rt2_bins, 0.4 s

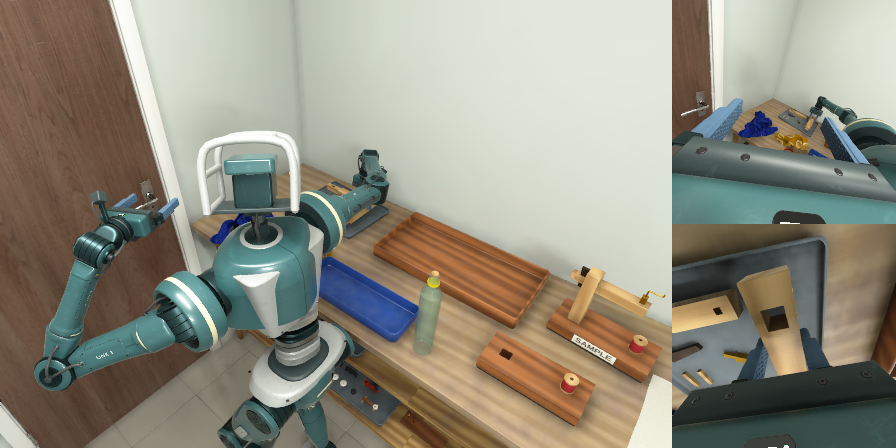R 251 -733 885, -2 16 -99, -100 5 3, 44. L 303 103 1326, 41 -91 -7, -91 -41 6, 110. Base. Camera -627 519 1944, 51 -61 -61, -78 -63 -1

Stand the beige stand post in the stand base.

0 109 117 148 116 170 138 177 128 128 128 128 128 128 0 128 128 128
